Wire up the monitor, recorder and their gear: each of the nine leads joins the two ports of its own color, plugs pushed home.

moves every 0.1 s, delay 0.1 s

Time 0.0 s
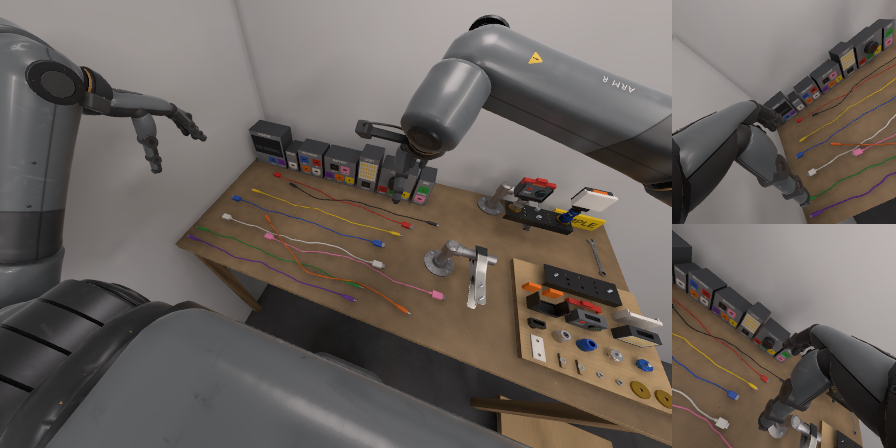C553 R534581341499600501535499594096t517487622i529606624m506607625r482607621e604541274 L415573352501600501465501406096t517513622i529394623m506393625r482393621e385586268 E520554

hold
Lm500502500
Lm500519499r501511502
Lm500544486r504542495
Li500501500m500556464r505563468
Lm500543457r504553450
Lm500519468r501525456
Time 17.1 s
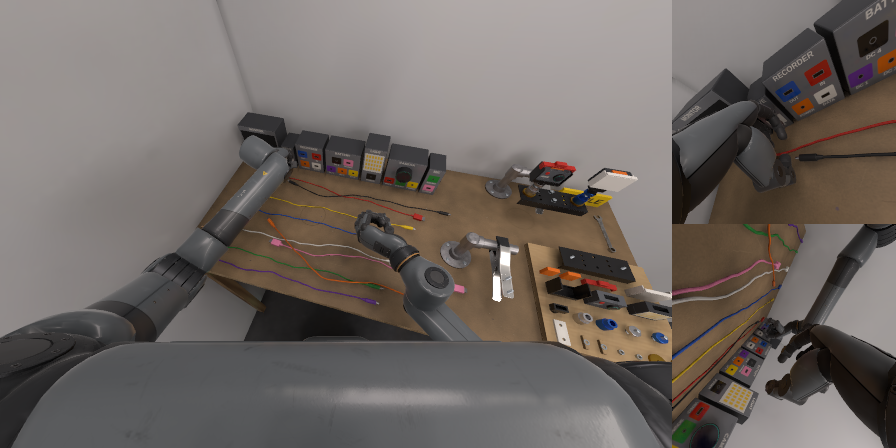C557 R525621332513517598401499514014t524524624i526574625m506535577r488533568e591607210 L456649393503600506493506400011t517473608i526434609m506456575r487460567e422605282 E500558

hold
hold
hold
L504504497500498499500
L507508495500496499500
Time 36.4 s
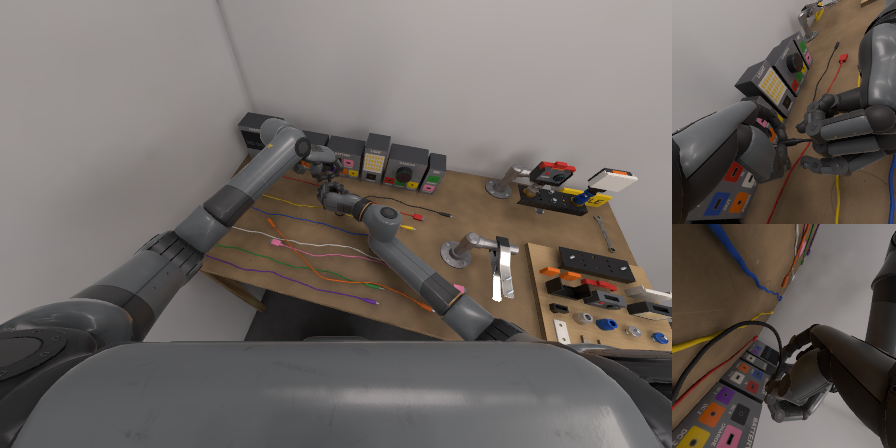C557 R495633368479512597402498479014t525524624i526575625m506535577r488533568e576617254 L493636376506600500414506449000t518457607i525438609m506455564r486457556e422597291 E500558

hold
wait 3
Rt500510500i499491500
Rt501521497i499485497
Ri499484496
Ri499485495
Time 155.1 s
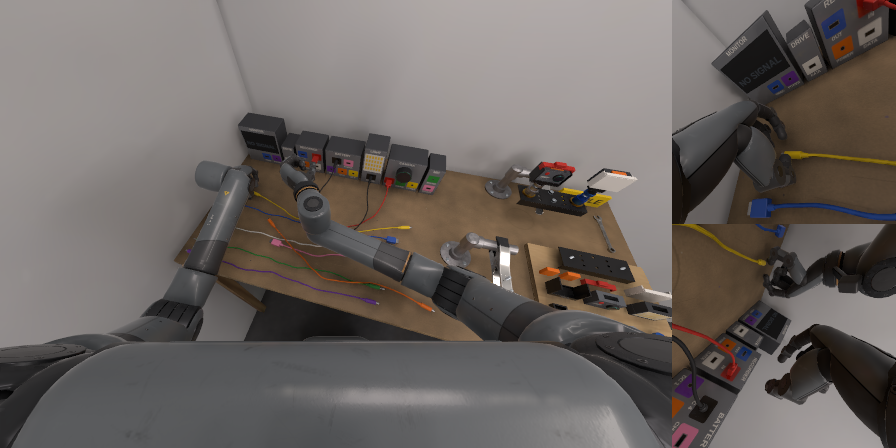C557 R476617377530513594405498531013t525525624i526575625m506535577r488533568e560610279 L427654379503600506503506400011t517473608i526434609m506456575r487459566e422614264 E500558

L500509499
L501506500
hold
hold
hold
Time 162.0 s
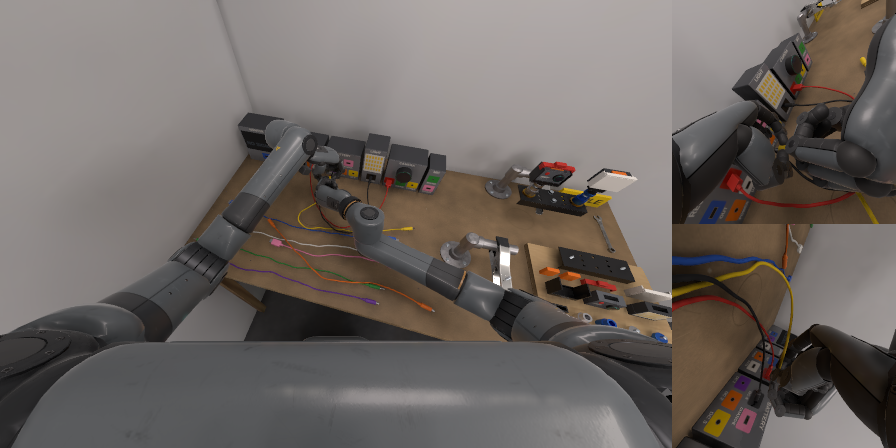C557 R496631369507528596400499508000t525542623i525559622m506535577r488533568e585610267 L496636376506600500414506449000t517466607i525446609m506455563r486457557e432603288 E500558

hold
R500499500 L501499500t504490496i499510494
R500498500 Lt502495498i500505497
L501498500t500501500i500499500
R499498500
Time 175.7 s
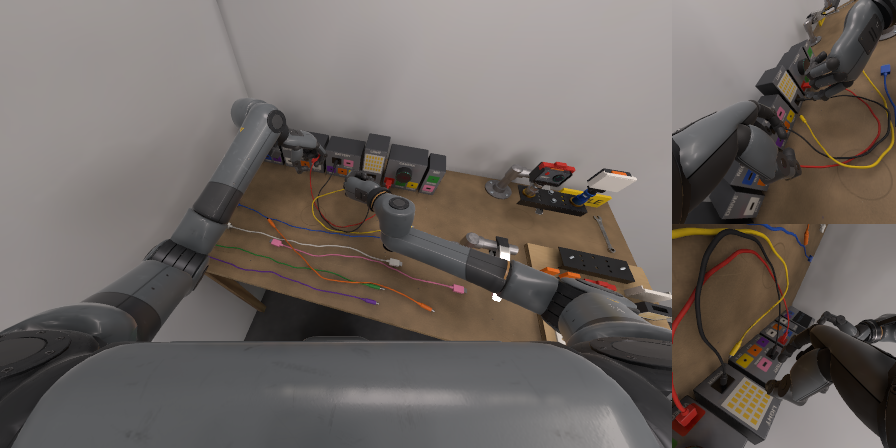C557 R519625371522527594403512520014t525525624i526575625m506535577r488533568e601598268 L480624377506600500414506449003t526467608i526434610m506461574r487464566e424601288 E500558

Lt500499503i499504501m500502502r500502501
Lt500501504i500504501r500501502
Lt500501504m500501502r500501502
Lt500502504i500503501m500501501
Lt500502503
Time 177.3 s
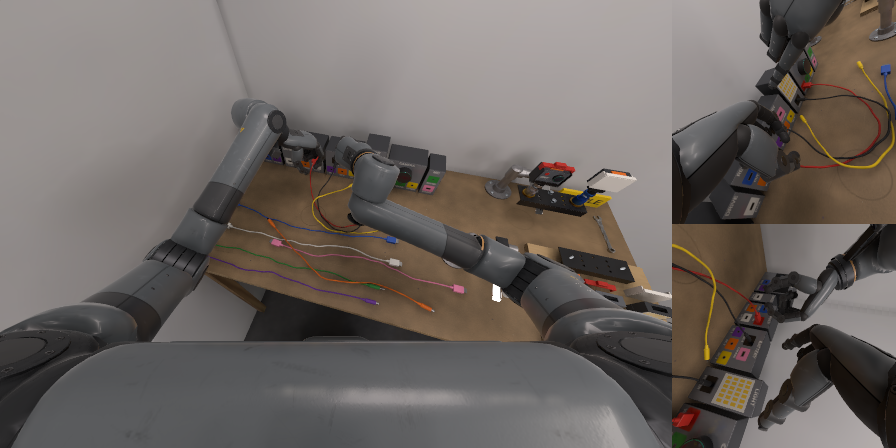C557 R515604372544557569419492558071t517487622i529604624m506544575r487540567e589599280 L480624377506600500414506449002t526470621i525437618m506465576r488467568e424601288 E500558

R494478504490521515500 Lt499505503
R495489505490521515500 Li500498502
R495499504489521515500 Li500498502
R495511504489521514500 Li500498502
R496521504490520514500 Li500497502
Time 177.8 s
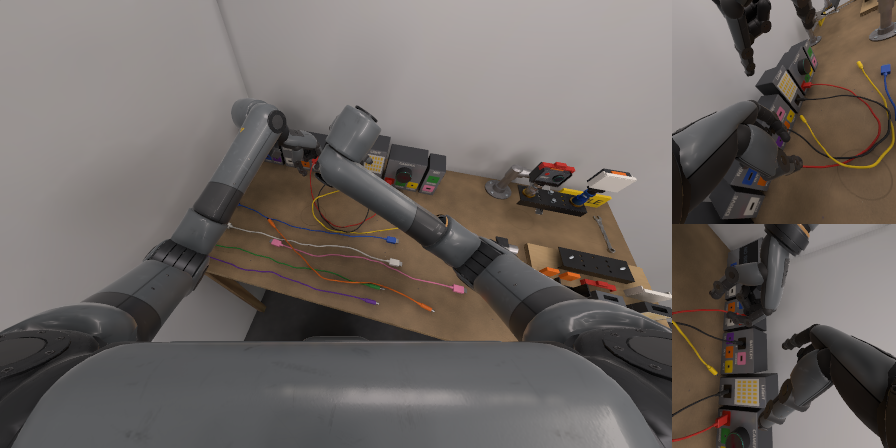C557 R512598373545582537451488586071t517487622i529604624m506544575r487540567e570601289 L480624377506600500414506449010t525476624i525433621m506465576r488467568e424601288 E500558

R496529504490520515500 Li500497501
R497533504490521515500e486503500 Li500497501
R497534504490520515500e494498504 Li500497501
R498534504490520515500e498496504
R498535503489520516500e499496504 Li500498501
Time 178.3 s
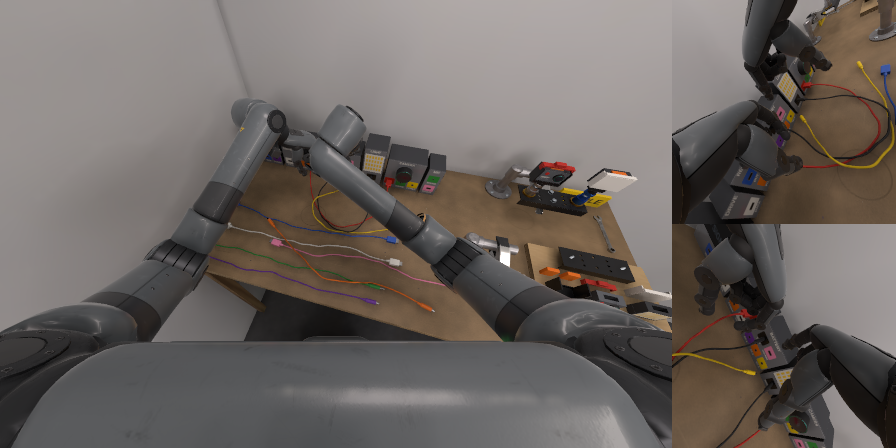C557 R509616374527596504490498600071t517487622i529604624m506544575r487540567e560603289 L480624377506600500414506449012t525476624i526429623m506465576r488467568e424601288 E500558

R498535503489520515500e499497503 Li500498501
R498537503490519514500e500498503 Li500498501
R497539503492517513500e501499501 Li500498501
R498537501494512509500e503500499
R499531500497506505500e503501498
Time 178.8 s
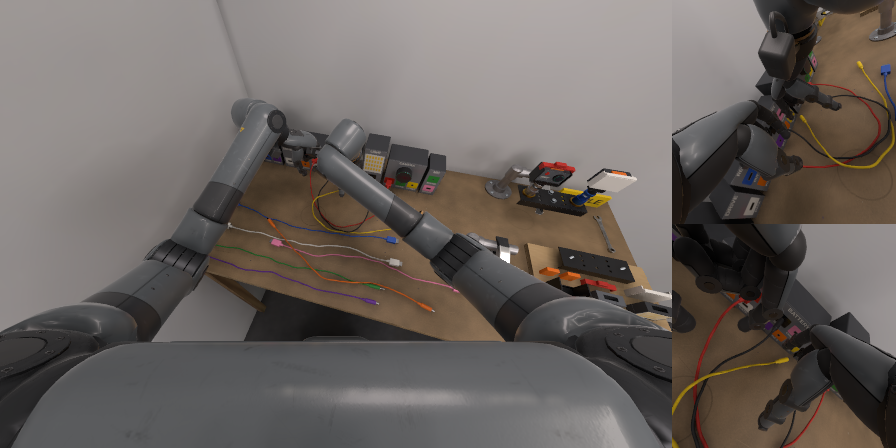C557 R507637375498598481523519595071t517487622i529604624m506544575r487540567e559601291 L480624377506600500414506449013t525476624i526426625m506465576r488467568e424601288 E500558

R500520500499503502500e502502498
R500509500
hold
hold
hold
R500501499
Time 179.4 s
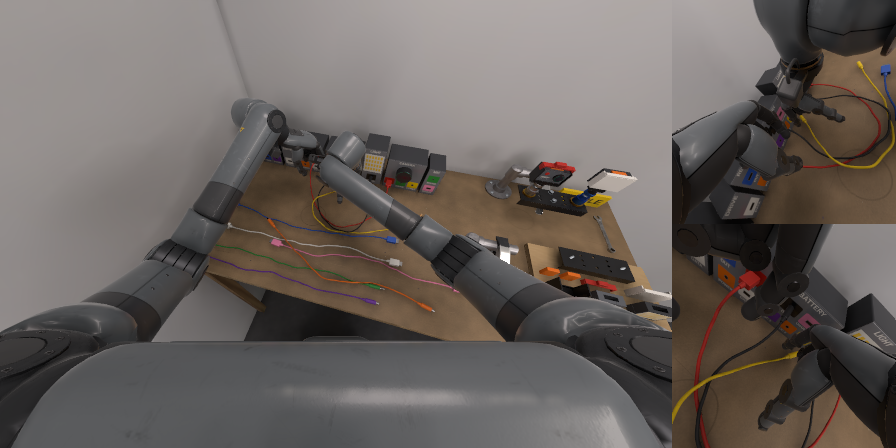C557 R506644375495598479526521594071t517487622i529604624m506544575r487540567e560601291 L480623377506600500414506449014t525476624i526425625m506465576r488467568e424600288 E500558

R499503499501500501500
R499504499
R499505499
R500506500
R500506500
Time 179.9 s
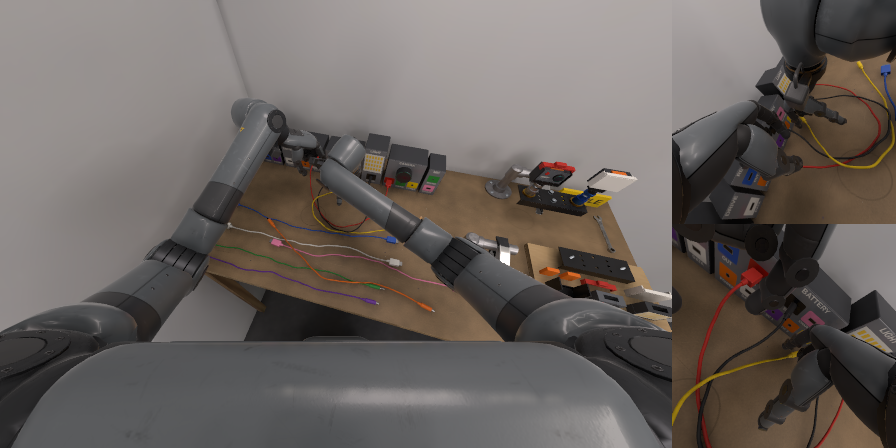C557 R506646374494598480526521594071t517487622i529604624m506544575r487540567e560602290 L480623377506600500414506449014t525476624i526425625m506465576r488467568e424600288 E500558

R500505500
R500505500
R500505499
R499504499
hold
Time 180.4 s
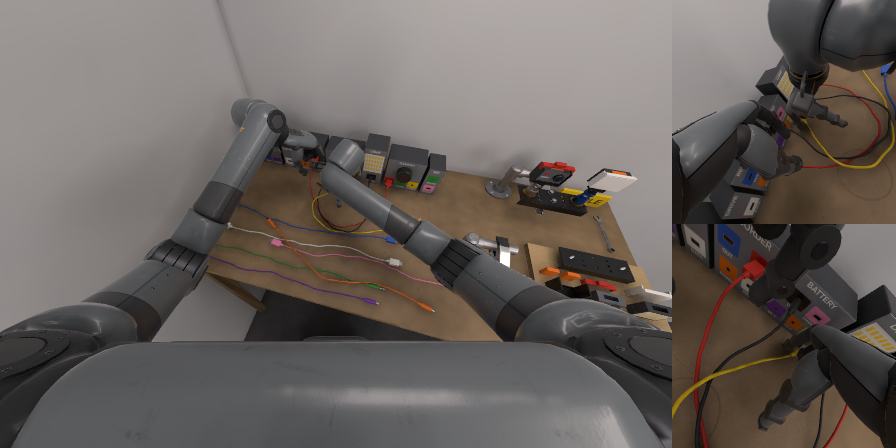C557 R506649374494598480526521594071t517487622i529604624m506544575r487540567e559603289 L480623377506600500414506449014t525476624i526425625m506465576r488467568e424600288 E500558

R500501500
hold
R500500500i500502499
hold
R499502500
R499505500i500503499
Ri501504499
R500500499
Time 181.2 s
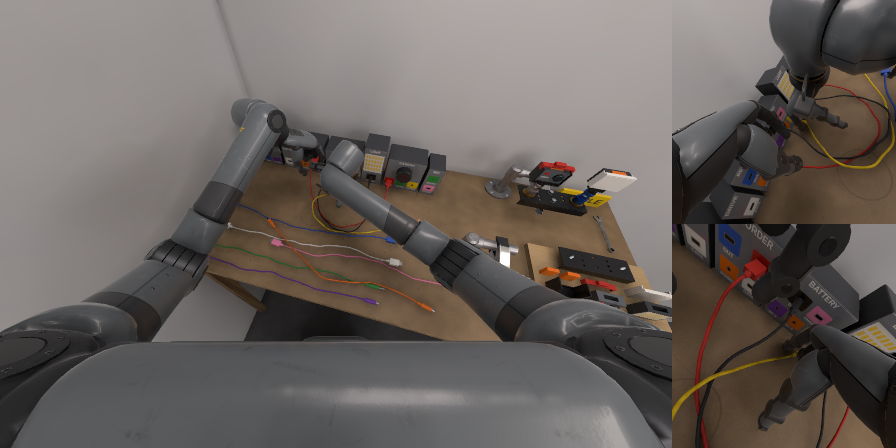C557 R506649375494598481526520594070t517487622i529603625m506544575r487540567e559603289 L480623377506600500414506449014t525476624i526425625m506465576r488467568e424600288 E500558

R501500500i501504499
hold
hold
Ri500501500
R500500500
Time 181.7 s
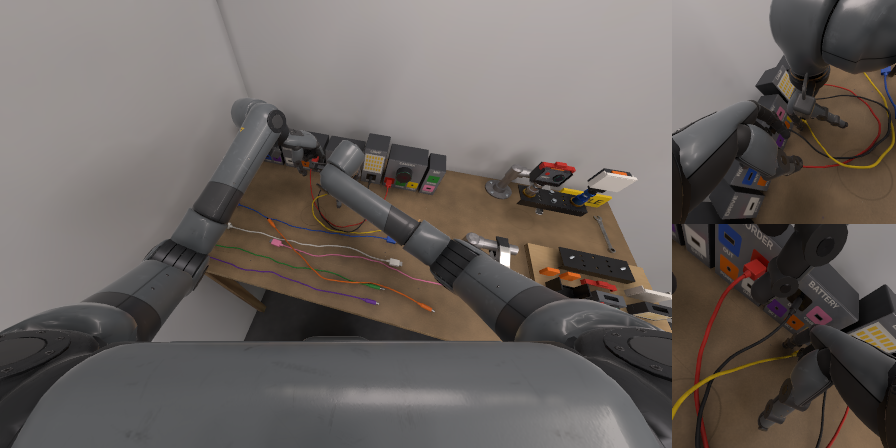C557 R506649375494598481526520594072t517487622i529606623m506544575r487540567e559603289 L480624377506600500414506449014t525476624i526425625m506465576r488467568e424601288 E500558

R500500499
R499501495i500499500
R498501489
R497501482i500498501
R497501477
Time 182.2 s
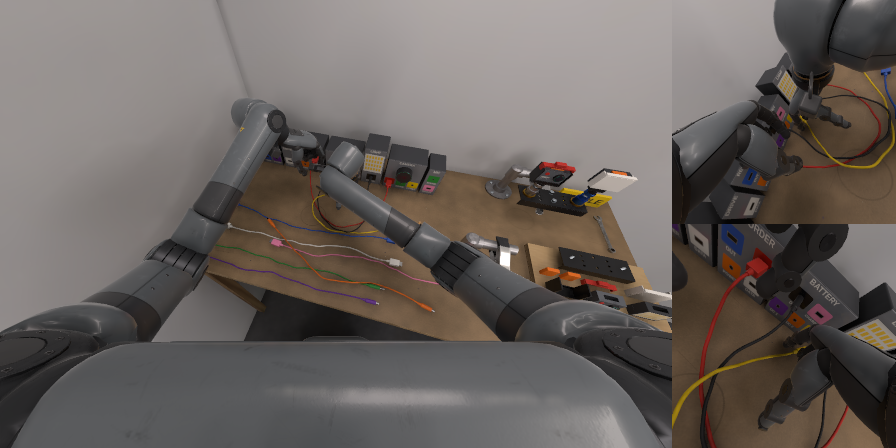C557 R505649372494598481526520594072t517487622i529608623m506544575r487540567e560604288 L480624377506600500414506449014t525476624i526425625m506465576r488467568e424600288 E500558

R496501474i500497501
R496501472i500496501
R496501472
R495501472i500497501
R495501472
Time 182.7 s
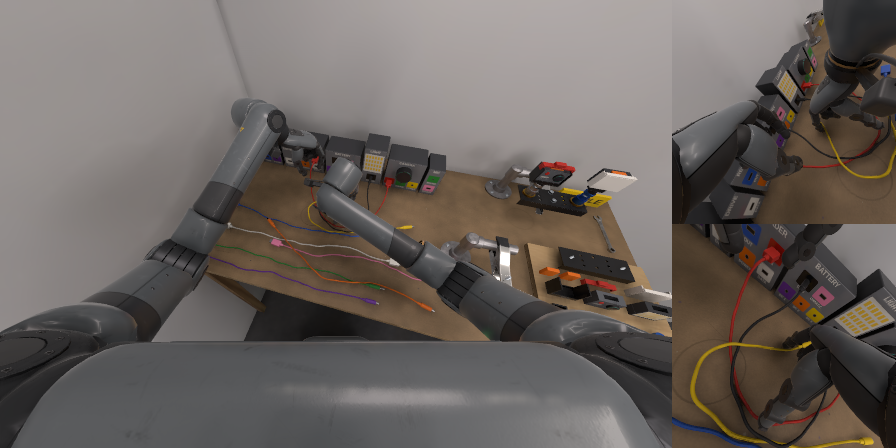C557 R503649359494598481526520594072t517487622i529606623m506544575r487540567e563610279 L480623377506600500414506449014t525476624i526425625m506465576r488467568e424600288 E500558

R497499481
R500494500i500497501
R502487512e500493512
R502479510i500501500
R501477504
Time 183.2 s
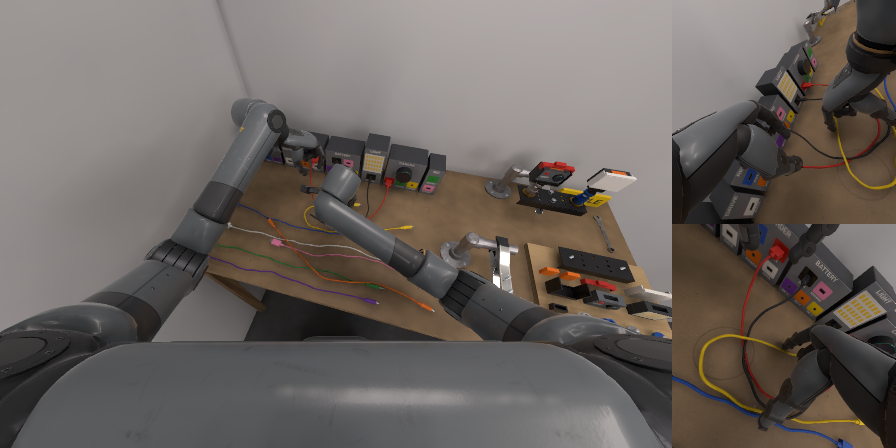C557 R502647353494598481526520594070t517487622i529603624m506544575r487540567e564611278 L480623377506600500414506449014t525476624i526425625m506465576r488467568e424600288 E500558

R500479500
R500485499
R500492500
hold
R500499501
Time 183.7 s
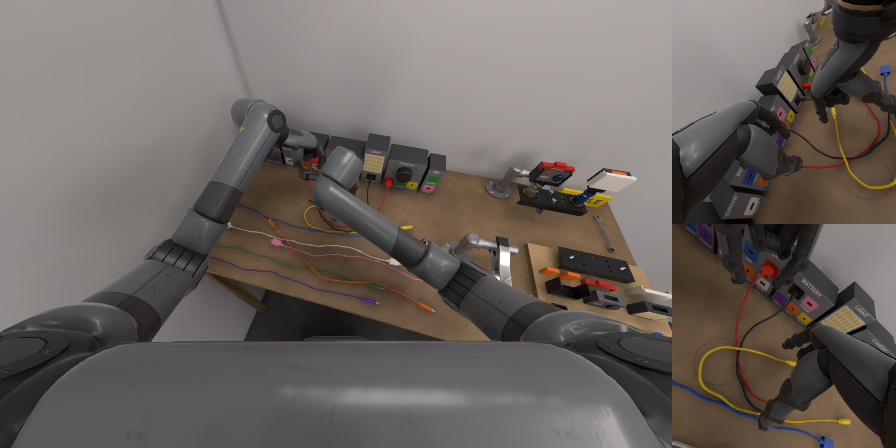C557 R502637354494598480526520594071t517487622i529605624m506544575r487540567e563609280 L480623377506600500414506449014t525476624i526425625m506465576r488467568e424600288 E500558

hold
Ri500501500
hold
Rt500505501i500495501
R501500500t500510502i499490501
R503500501501500500500t500510501i499489500
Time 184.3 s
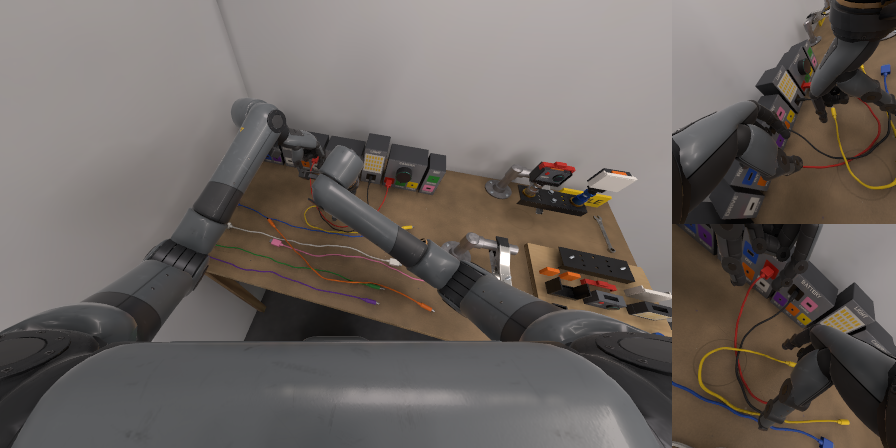C557 R502637354494598480526521594069t517488622i529603625m506544575r487540567e563609280 L480623377506600500414506449014t525476624i526425625m506465576r488467568e424600288 E500558

R504501503502501499500t499512499i499491499
R506501504503502499500t500511495i500492494
R508501505504503499500t500513488i499489487
R510501506505503499500t500512486i499488485
R511502508506503499500t500511489i499490489
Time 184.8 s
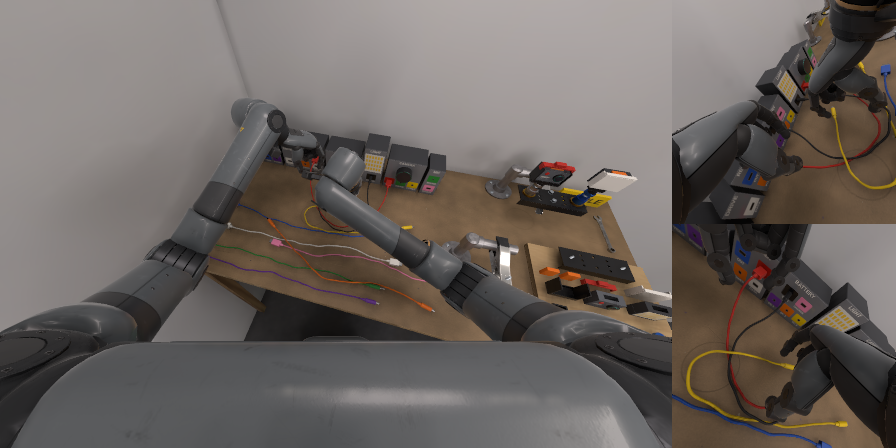C557 R505637356495599485529516594040t517508619i527584620m506544575r487540567e565609280 L480623377506600500414506449014t525476624i526425625m506465576r488467568e424600288 E500558

R513503509507504498500t500510494i499490495
R514504509507505498500t500510498i499490499
R514506509507504498500t500505499i499495500
R513508509507504498500i500495500
R511509508506504499500
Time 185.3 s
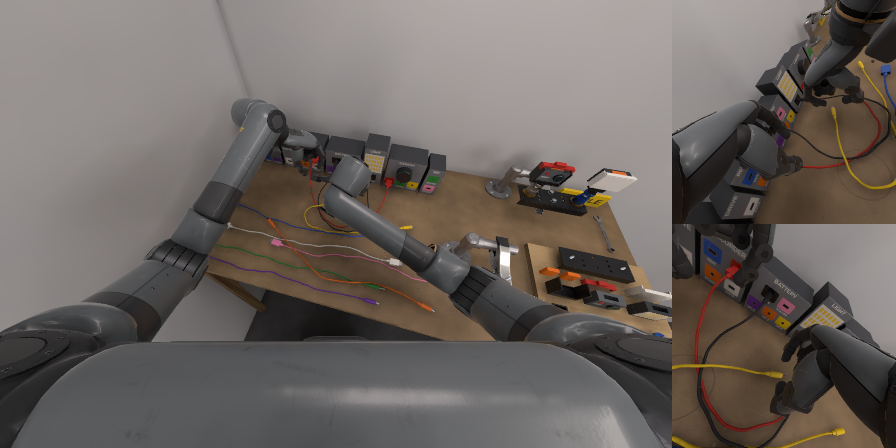C557 R512639362498600498536503593017t517523608i526568609m506544575r487540567e569610278 L480623377506600500414506449014t525476624i526425625m506465576r488467568e424600288 E500558

R510511507505503499500t500501500
R508512505504502499500t500503500
R505513503503502499500t500503500
R503513502t500501499i500498499m500500499r500500499
R501511501t500501500i500500501r500500499e502499500
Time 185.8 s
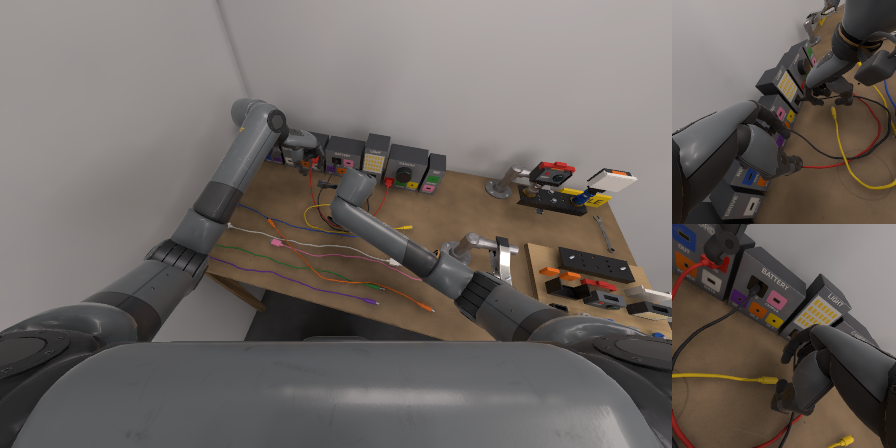C557 R517646366500600506542494591013t517525608i526566609m506544575r487540567e571611275 L480623377506600500414506449014t525476624i526425625m506465576r488467568e424600288 E500558

R500509500t500502499i500498499
R500506500t501506499i500494498m500500497r500500498
R500504499t500501500i500501500m500500501r500500501
R500502499m500500501r500500501
hold
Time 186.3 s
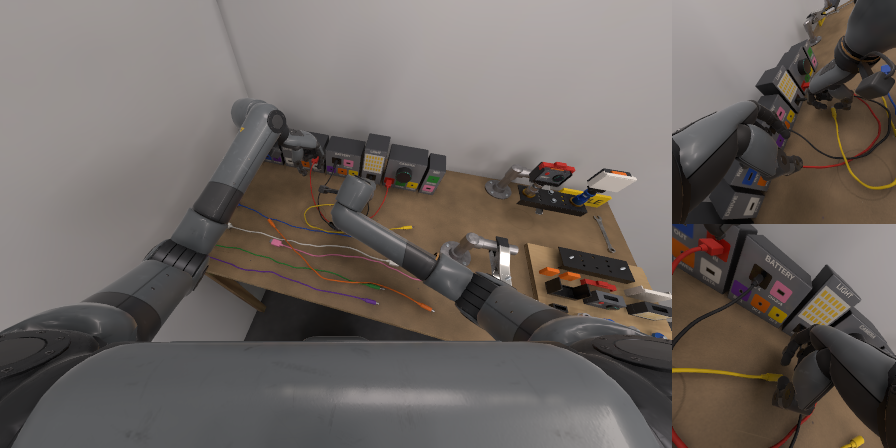C557 R518650366500600507542494591007t518529606i525562607m506544573r487540565e571611275 L480624377506600500414506449014t525476624i526425625m506465576r488467568e424601288 E500558

hold
hold
R501504500500503500500
R501509500500505500500
R500511500
